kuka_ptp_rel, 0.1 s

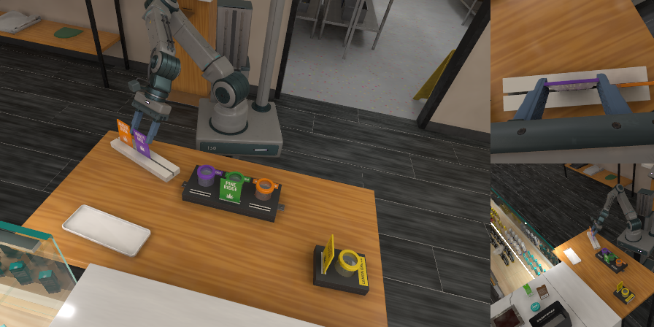R joints 126 54 112 137 -81 59 -116, 351 -286 103, 42 -34 -84, -62 -78 1, 59. Torso joints 402. Camera 1151 -70 748, -72 11 -68, 5 99 10

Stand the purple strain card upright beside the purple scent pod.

PTP_REL {A1 -0.35, A2 -0.59, A3 1.75, A4 -1.19, A5 2.04, A6 0.96, A7 -0.96}
GRIP(56.3)
